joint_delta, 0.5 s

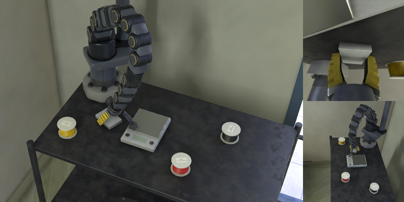R joints 1 18 -9 34 20 5 150, 176 -38 19, -44 -16 -88, 34 -94 0, 54. Camera 1449 -421 1368, -66 29 -69, 38 93 2

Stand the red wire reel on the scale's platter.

R500501500500500499500518
